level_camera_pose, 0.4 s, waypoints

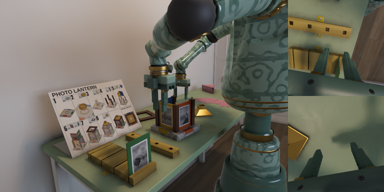R 225 308 1239, -1 100 -1, -81 0 59, 62. L 48 206 683, 0 100 2, 70 1 -72, 30. Base. Camera 394, -1 23 97, 100 5 0
R556577560499600499419500559062 L512551421500600502570501428030 B500500500

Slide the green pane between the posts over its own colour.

L490554388500600501573501432030
